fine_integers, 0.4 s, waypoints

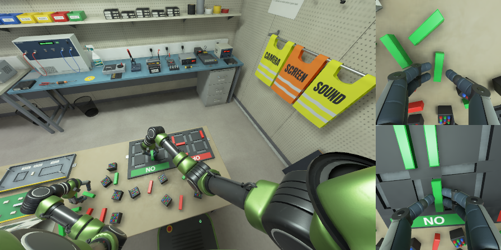R 560 155 827, -1 1 -100, 5 -100 -1, 13, tips 0 -16 146, 12 14 147, -12 15 146. L 381 530 824, 0 -1 -100, 91 -42 0, 27, tips 0 23 145, 12 -22 146, -12 -22 146. Base. Camera 109 -12 1626, 63 -12 -76, -19 -98 0
55983,15468,82722,-31332,-731,152,1292,0,-1563,14555,1151,1408,14660,-1152,1470,14596,38130,53014,82376,26423,16915,-82,2741,0,2285,14503,1152,-2157,14646,-1152,-2174,14643,0,0,0

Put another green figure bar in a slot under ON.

55983,15468,81522,-31303,-683,154,1636,0,-1774,14558,1151,1674,14657,-1151,1713,14597,38130,53014,80576,26407,17056,2,1662,0,1750,14495,1152,-1476,14648,-1152,-1493,14645,-2,-7,-1
